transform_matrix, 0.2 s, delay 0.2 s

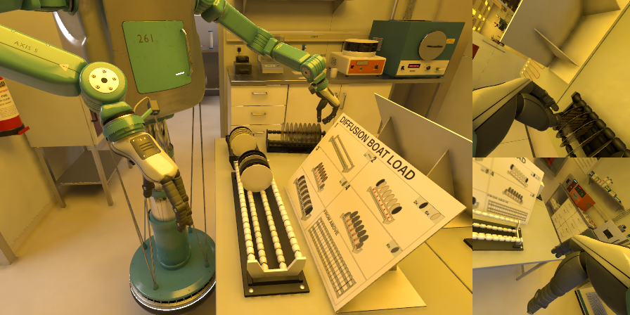R 487 -274 212, 0 0 -100, 100 0 0, 96, tips 15 -12 123, 21 106 124, 4 106 125. L 439 506 142, -21 3 -98, -76 -63 14, 7, tips 15 -36 124, 21 -58 125, 4 -57 125. Base. Camera 818 -456 517, -57 65 -50, 75 66 1
right matrix: 0.000 1.000 0.000 0.487 1.000 0.000 0.000 -0.274 0.000 0.000 -1.000 0.212; gripper: 0.096; thumb: 0.015 -0.012 0.123; index: 0.021 0.106 0.124; middle: 0.004 0.106 0.125
left matrix: 0.614 -0.760 -0.211 0.439 -0.773 -0.633 0.031 0.506 -0.158 0.144 -0.977 0.142; gripper: 0.007; thumb: 0.015 -0.036 0.124; index: 0.021 -0.058 0.125; middle: 0.004 -0.057 0.125
base: 0.000 0.000 0.000

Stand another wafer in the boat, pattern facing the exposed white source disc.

right matrix: 0.001 1.000 0.000 0.487 1.000 -0.001 0.000 -0.274 0.000 0.000 -1.000 0.212
left matrix: 0.613 -0.762 -0.210 0.439 -0.774 -0.632 0.033 0.507 -0.158 0.142 -0.977 0.132; gripper: 0.006
